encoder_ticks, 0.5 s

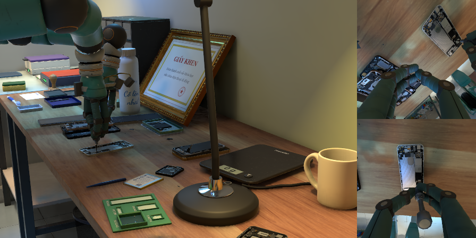R joints 118 50 -93 97 96 -73 153, 513 -80 57, 1 -1 -100, 14 -99 1, 3, tips 0 -9 145, 12 9 146, -12 13 145. L joints 107 35 -73 60 -77 93 -90, 562 49 56, -29 -12 -95, -70 -65 29, 0, tips 0 6 145, 12 -4 146, -12 -3 146. Torso joints 381. Base. Camera 172 -1256 391, 43 87 -25, 90 -45 -2
3388,2621,988,3157,3142,1213,3792,3,0,-9,145,12,9,146,-12,13,145,3263,2447,1216,2727,1170,3102,1019,0,0,6,145,12,-4,146,-12,-3,146,381,0,0,2048

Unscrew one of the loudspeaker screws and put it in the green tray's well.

3400,2622,978,3160,3151,1217,3792,0,0,5,138,12,5,144,-12,-5,137,3262,2446,1215,2726,1169,3102,1018,0,0,4,144,12,-2,145,-12,-2,146,382,0,0,2048
